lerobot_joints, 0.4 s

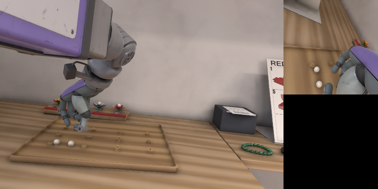R joints 7 83 46 36 -70 -75, 614 45 44, 1 0 -100, 51 86 0, 9, tips 18 28 104, 18 67 105, 6 36 87, -9 31 78, -18 32 70. Torso joints 627. Base. Camera 147 -200 225, 97 18 -16, 20 -98 9
{"j1.pos": 6.5, "j2.pos": 83.2, "j3.pos": 45.8, "j4.pos": 36.0, "j5.pos": -70.0, "j6.pos": -74.9, "grip.pos": 9, "thumb_x.pos": 17.8, "thumb_y.pos": 28.0, "thumb_z.pos": 103.7, "index_x.pos": 17.6, "index_y.pos": 67.0, "index_z.pos": 105.4, "middle_x.pos": 6.2, "middle_y.pos": 36.2, "middle_z.pos": 86.8, "ring_x.pos": -8.9, "ring_y.pos": 31.4, "ring_z.pos": 78.4, "little_x.pos": -18.4, "little_y.pos": 32.4, "little_z.pos": 70.5, "t1.pos": 627.3, "forward.pos": 0.0, "left.pos": 0.0, "turn_left.pos": 0.0}

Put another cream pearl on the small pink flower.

{"j1.pos": 6.6, "j2.pos": 82.5, "j3.pos": 46.9, "j4.pos": 36.0, "j5.pos": -70.3, "j6.pos": -75.8, "grip.pos": 9, "thumb_x.pos": 16.9, "thumb_y.pos": 28.1, "thumb_z.pos": 104.1, "index_x.pos": 16.9, "index_y.pos": 67.4, "index_z.pos": 105.6, "middle_x.pos": 6.5, "middle_y.pos": 36.8, "middle_z.pos": 87.0, "ring_x.pos": -9.2, "ring_y.pos": 30.9, "ring_z.pos": 77.1, "little_x.pos": -18.1, "little_y.pos": 32.7, "little_z.pos": 71.2, "t1.pos": 627.3, "forward.pos": -0.1, "left.pos": -0.1, "turn_left.pos": 0.0}
